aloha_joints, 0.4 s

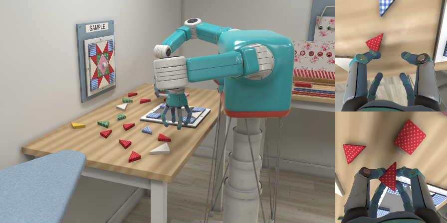R joints 81 74 -89 120 -91 71 103, 395 -295 62, -1 0 -100, -75 66 1, 30, tips 0 -24 122, 20 0 121, 0 19 121, -22 0 122. L joints 78 52 -81 134 -100 81 26, 307 154 62, 0 -1 -100, 31 -95 1, 61, tips 0 37 123, 38 0 123, 0 -37 123, -38 0 123. Torso joints 403. Base. Camera 264 1468 535, 6 -95 -31, -100 -6 1
[1.369, 0.916, -1.407, 2.336, -1.741, 1.415, 0.449, 0.49, 0.000, 0.037, 0.123, 0.038, 0.000, 0.123, 0.000, -0.037, 0.123, -0.038, 0.000, 0.123, 1.417, 1.295, -1.554, 2.091, -1.587, 1.234, 1.797, 0.23, 0.000, -0.024, 0.122, 0.020, 0.000, 0.121, 0.000, 0.019, 0.121, -0.022, 0.000, 0.122, 0.403, 0.000, 0.000, 0.000]

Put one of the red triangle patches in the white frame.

[1.256, 1.261, -1.413, 2.286, -1.737, 1.305, -0.021, 0.49, 0.000, 0.037, 0.123, 0.037, 0.000, 0.123, 0.000, -0.037, 0.124, -0.038, 0.000, 0.123, 1.438, 1.031, -1.553, 2.230, -1.702, 1.272, 1.882, 0.12, 0.000, 0.000, 0.109, -0.005, -0.004, 0.107, -0.003, -0.006, 0.106, 0.010, -0.004, 0.101, 0.404, 0.000, 0.000, 0.000]
